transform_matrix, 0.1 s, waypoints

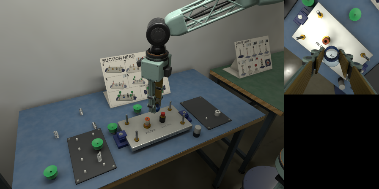R 781 -475 176, -2 1 -100, -85 -53 1, 46. Base. Camera 1161 93 707, -39 -72 -57, -88 47 1
matrix: 0.527 -0.850 -0.016 0.781 -0.850 -0.527 0.006 -0.475 -0.014 0.011 -1.000 0.176; gripper: 0.046
base: 0.000 0.000 0.000

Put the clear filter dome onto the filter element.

matrix: 0.536 -0.844 0.003 0.815 -0.844 -0.536 -0.001 -0.480 0.003 -0.002 -1.000 0.150; gripper: 0.037
